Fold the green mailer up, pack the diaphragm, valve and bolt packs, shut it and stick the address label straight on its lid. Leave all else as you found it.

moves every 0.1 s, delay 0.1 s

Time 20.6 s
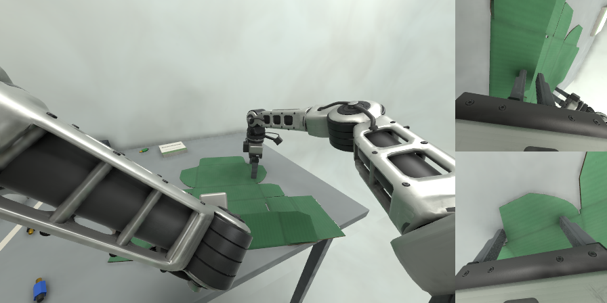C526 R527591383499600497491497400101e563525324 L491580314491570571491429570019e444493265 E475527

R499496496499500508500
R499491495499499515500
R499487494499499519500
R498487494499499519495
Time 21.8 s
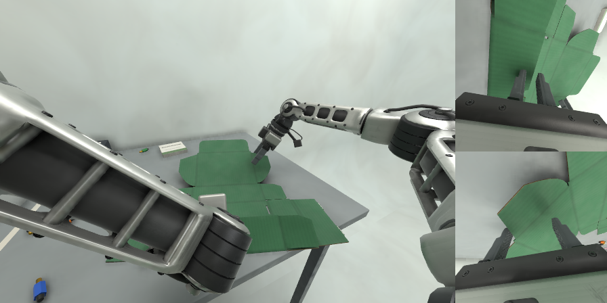C526 R527573380451587511473496404074e589526313 L491580313491571570492429570020e443493265 E475527

R495479470502485507500
R493488469502483508484
R493495471502485510500
R492502472500485511478 L502506502500500500500
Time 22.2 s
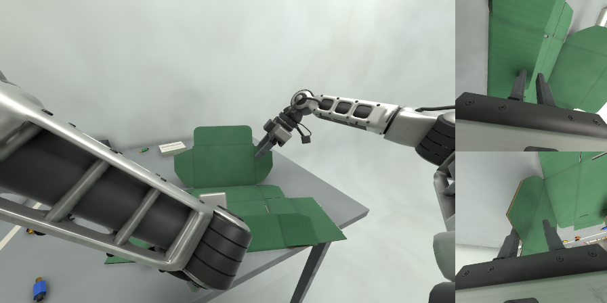C526 R525564367440580505493501400042e599527306 L491580314491571570491429570020e444493265 E475527

R495509474499486512500
R499513476499487511500
R502509485499492506500
R501504495
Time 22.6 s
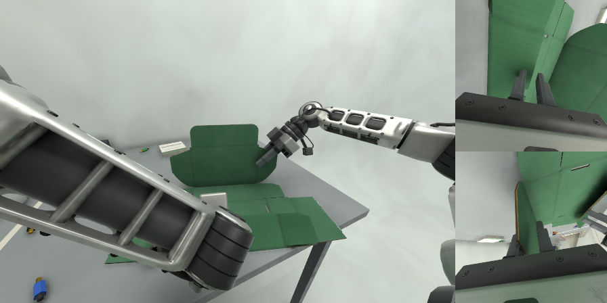C526 R524568358430571494509501400021e603532302 L491580314490570571491429570020e444493265 E475527

hold
hold
R500501504500499500491
R499502507500499500479
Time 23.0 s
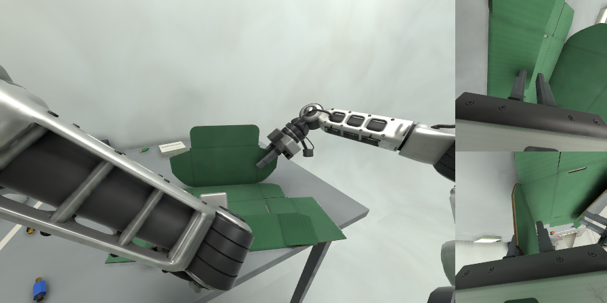C526 R524568358430571493510500400021e603532302 L491580314490570571491429570020e444493265 E475527

R499501506
R500500502500500500500
R500489497502501500500
R500478491503501501500
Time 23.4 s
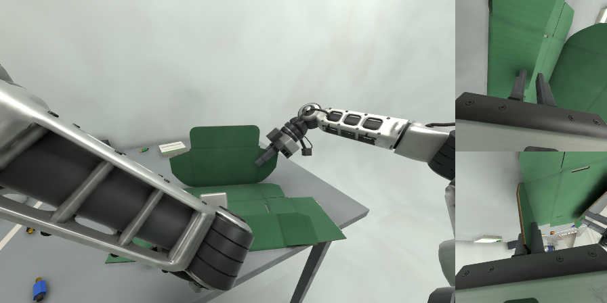C526 R524567359430571493510500401002e602532303 L491580314490570571491429570020e444493265 E475527

R500473485503501501500
R500473481
R500477476
R501482472
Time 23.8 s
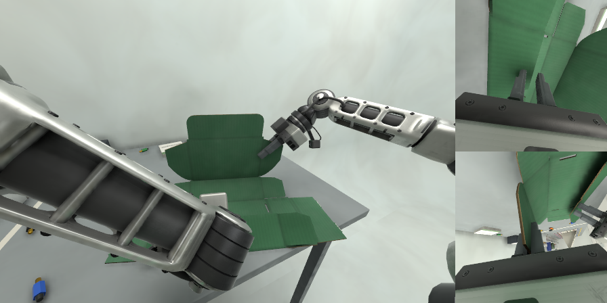C526 R524557353429571498508505400002e606532299 L491580314490570571491429570020e444493265 E475527

R501487468498499500500
R501492466
R501497465
R502502465
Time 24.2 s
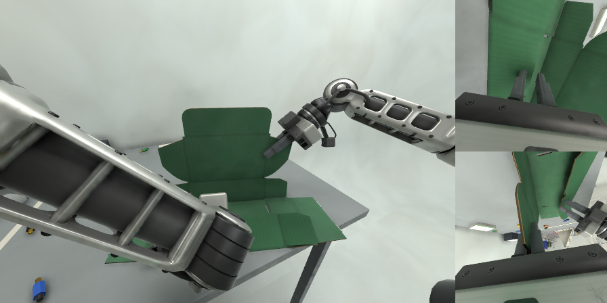C526 R525551341429570500508508401003e611534292 L491580314490570571491429570020e444493265 E475527

R501508466497499500500
R501512468499499500500
R500512477499499500500
R499509488498499500500
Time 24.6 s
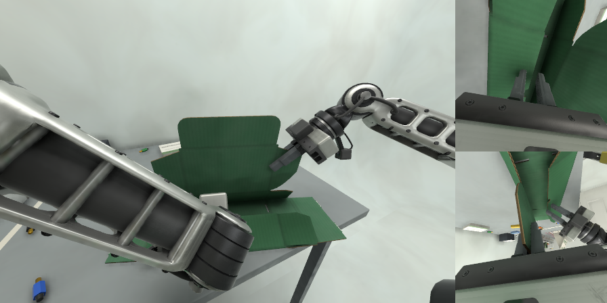C526 R527554328429570501508510401003e616541283 L491580314490570571491429570020e444493265 E475527

R497501505496499500500
R496495520493499500500
R495495529493499500500
R495500530494500500500 L500504500499501499492
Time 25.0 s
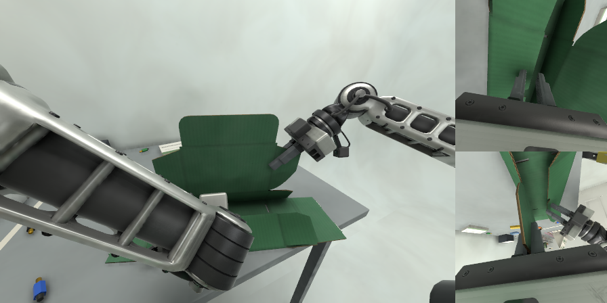C526 R526552334429571496509504400002e613537289 L491580314490570571491429570020e444493265 E475527

R496504520 L496494495497502499500
R497506509 L489480491495504499496
L478468486490509498500
L471463483486515496495
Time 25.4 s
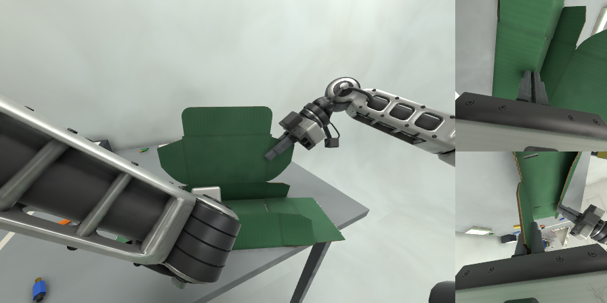C526 R525551339429570495508502400002e611535292 L486573310496575565495434575004e433488259 E475527

L469469483485521495500
L471478485486525494500
L470489489489529494500
L467497494492531494500
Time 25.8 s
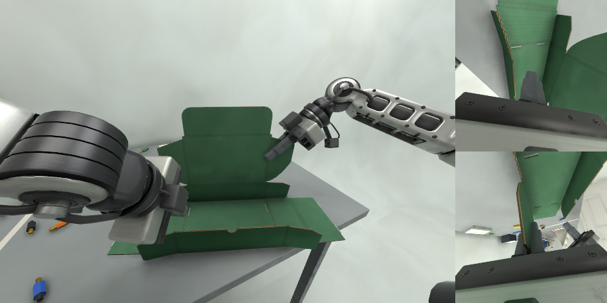C526 R525551339429570495508502400002e611535292 L473562304522586547519449584000e402494244 E475527

L465503501496531495500
L466506507500532496500
L470508512503532495500
L474509517505532494500
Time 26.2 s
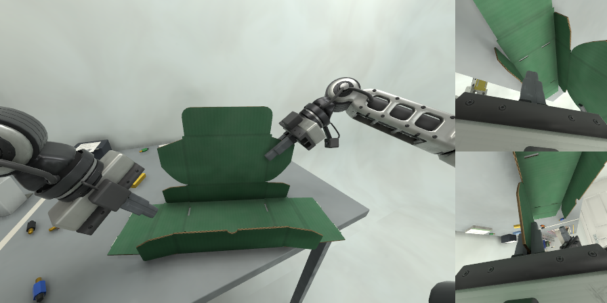C526 R526551339429570495508502400002e611535292 L459564306546584530551448569000e384515238 E475527

L481511522507531493500e493536509
L486514525509530492500
L489520527512529491500
L489525529513528490500
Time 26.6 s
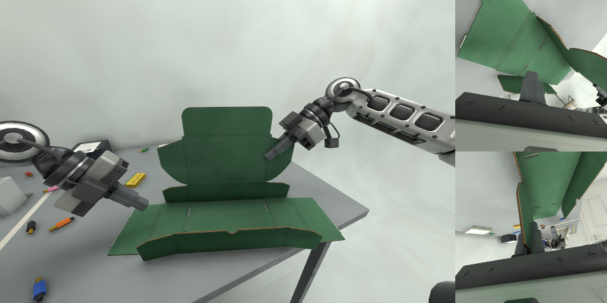C526 R525551339429570495508502400002e611535292 L453569315563576517566436540000e383526242 E475527

L490525528513523491500
L493521523512517492500
L496513514508510496500
L498506506503504499500
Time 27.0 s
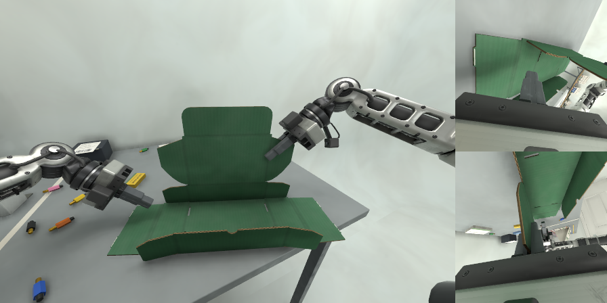C526 R526551339429570495508502400002e611535292 L449579325576564507564423506000e388543252 E475527

hold
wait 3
L500500501
hold
hold
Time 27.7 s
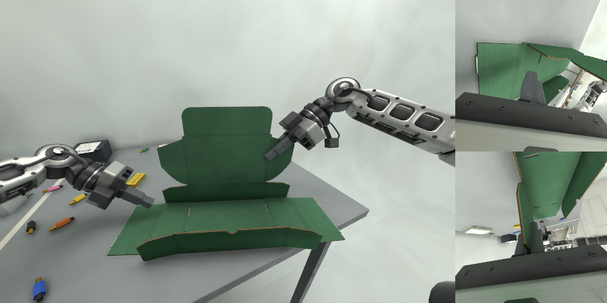C526 R525551339429570495508502400002e611535292 L449579326576564507564423506000e388543253 E475527

L495502519500501499500
L491504535500502499500
L496505535500502498500
L503504526e528514524
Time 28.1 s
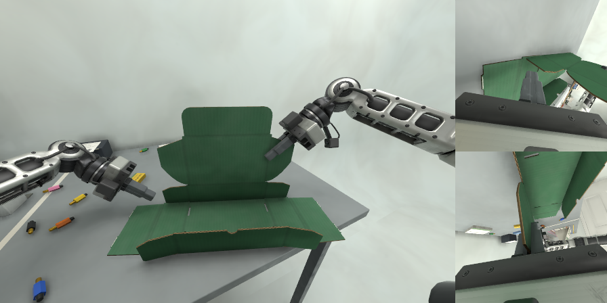C526 R525551339429570495508502400002e611535292 L447580336578563505563422504000e397544262 E475527

L507504522501501499500e530523521
L512507517501499498500e525527514
L524510508502496497500e509528500
L528508498505493497500e489527485
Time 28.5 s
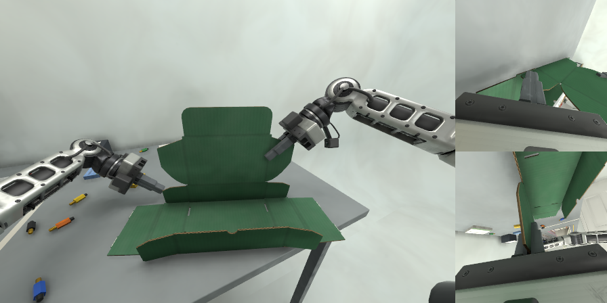C526 R525551339429570495508502400002e611535292 L453583343579560507560420504000e406555267 E475527

L518504486507491498500e471522470
L504501478508488500500e463518460
L502500475509486502500e464513456
L507500476510485504500
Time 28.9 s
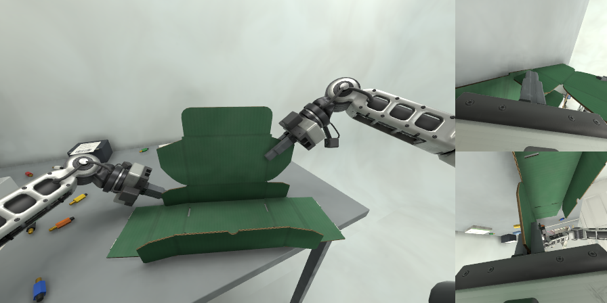C526 R525551339429570495509502400002e611535292 L458583335576559528560420504000e393563252 E475527

L514501477511486508500
L522501478511488513500
R499508501499501499500 L528501482509492518500
L533501489505495523500
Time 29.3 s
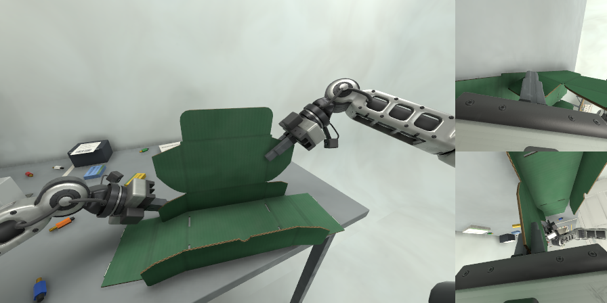C526 R525551339429570494510501401004e611535292 L465584326558564550573431504000e386559245 E475527

L535500499503496526500
L536500508503497528500
L535500516502498528500
L538500525500501530500
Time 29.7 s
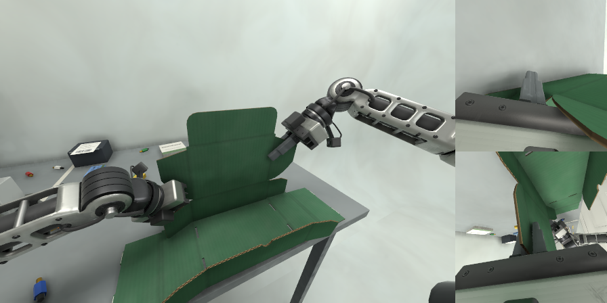C526 R529551340430572495509502400009e612535291 L475583327534575556589456505000e396551259 E475527

R499500501500500500500 L498501501499499501510
L500499501499500503505
R502501503 L499501501
hold
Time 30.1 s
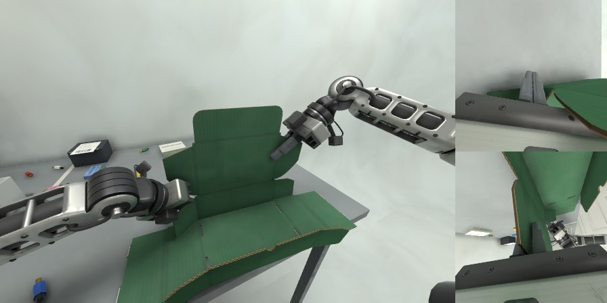C526 R529551340431572493511501401006e611535291 L475583328535574557588454506000e395552258 E475527

hold
hold
hold
L496500498497496496500
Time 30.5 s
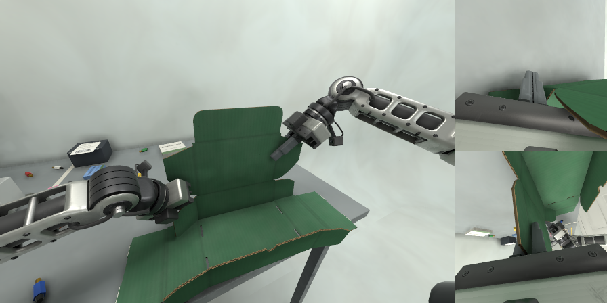C526 R529551340431572493511501401006e611535291 L475583328534575556589455506000e395552258 E475527

R498501501 L491500496495491490500
L486499496494490488500
L485498495493494487500
L482498494493498487500
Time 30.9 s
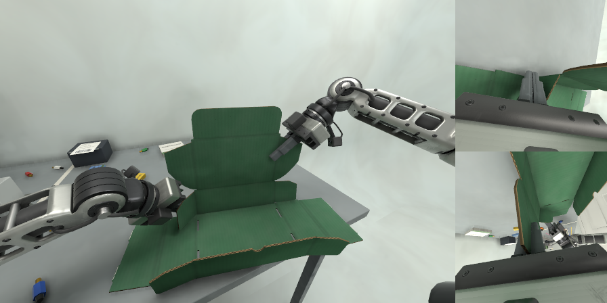C526 R529551340431572493511501401003e611535291 L470582326541573554579442520000e391554253 E475527

L479498494494502488500
L479497494494506488500
R500500501 L479496495493508488500
R498500502501500500500 L481496496494509489500
